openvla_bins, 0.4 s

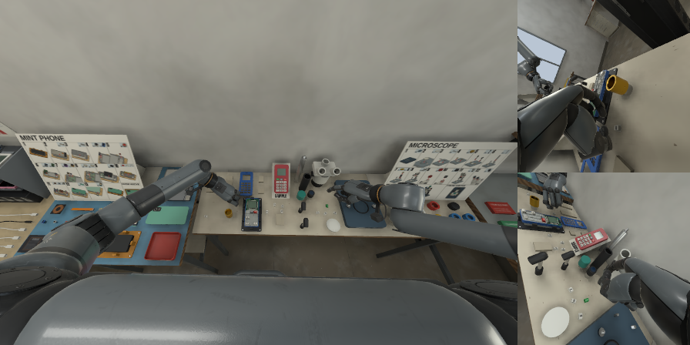R 333 112 679, -1 57 82, -55 -69 47, 0, tips 36 77 94, 30 110 121, 6 40 65, -13 37 60. L -116 115 798, 30 29 91, -78 -48 41, 6, tips 17 -30 108, 25 -62 109, 6 -44 75, -13 -40 66. Base. Camera 757, 0 -56 -83

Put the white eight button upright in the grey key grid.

128 128 128 128 128 128 0 128 128 128 128 128 128 128 128 128 128 128 128 127 131 136 128 127 124 18 128 128 128 128 128 128 128 128 128 128 128 128 128 128 128
